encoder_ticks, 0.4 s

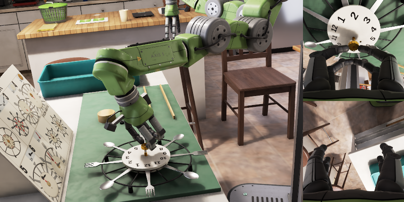R joints 32 18 68 32 108 162 -14, 516 -464 985, 0 0 -100, 0 100 0, 126, tips 18 -74 147, 18 74 147, -18 74 147, -18 -74 147. L joints 48 34 54 5 63 -152 154, 405 551 899, -24 -27 -93, 74 -67 0, 18, tips 19 17 132, 18 -17 131, -18 -6 131, -18 6 131. Torso joints 679. Base. Camera 170 1389 1362, 24 -90 -37, -97 -23 -8
2409,2253,2817,2412,3275,3890,1890,126,18,-74,147,18,74,147,-18,74,147,-18,-74,147,2591,2430,2664,2109,2770,321,3796,18,19,17,132,18,-17,131,-18,-6,131,-18,6,131,679,0,0,2048

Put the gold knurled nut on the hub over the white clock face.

2409,2253,2817,2413,3275,3889,1890,126,18,-74,147,18,74,147,-18,74,147,-18,-74,147,2590,2427,2651,2121,2760,334,3786,3,19,12,129,18,-10,127,-18,1,127,-18,0,127,679,0,0,2048
